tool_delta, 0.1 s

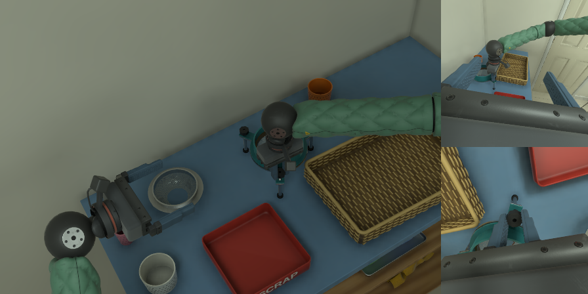R 51 1176 872, 0 100 1, -89 0 -45, 24. L -172 848 608, 83 13 55, 54 8 -84, 110. Camera 1288, -7 77 64, 100 9 0

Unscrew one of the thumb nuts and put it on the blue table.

R500501496500500500476 L500500500500500500500
